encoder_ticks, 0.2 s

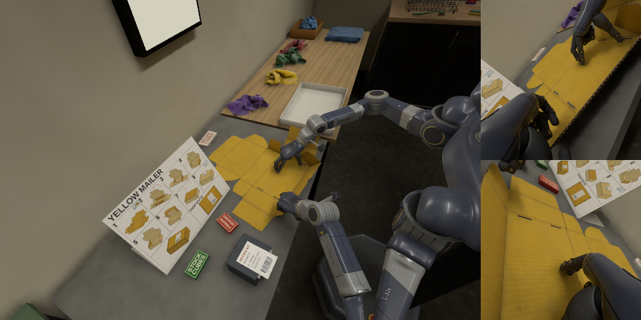R joints 31 78 -92 85 78 -48 1, 541 -16 19, 2 2 -100, 59 81 3, 96, tips 15 -13 123, 24 106 124, 6 106 125, -10 40 66, -21 39 60. L joints 84 68 -95 128 51 -58 26, 421 209 54, 13 -5 -99, -92 35 -14, 21, tips 17 -22 106, 17 -71 107, 6 -43 74, -10 -40 66, -21 -39 59. Torso joints 477. Base. Camera 250 651 834, 46 -52 -72, -80 -59 -8
2398,2939,998,3011,2936,1502,2055,96,15,-13,123,24,106,124,6,106,125,-10,40,66,-21,39,60,3000,2824,969,3503,2631,1386,2347,21,17,-22,106,17,-71,107,6,-43,74,-10,-40,66,-21,-39,59,477,0,0,2048

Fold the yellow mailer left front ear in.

2396,2924,990,3003,2925,1512,2050,96,15,-13,122,24,106,124,6,106,125,-10,40,66,-21,39,60,2993,2813,958,3489,2617,1394,2344,23,17,-20,106,16,-74,108,6,-44,74,-10,-40,67,-20,-39,60,477,0,0,2048
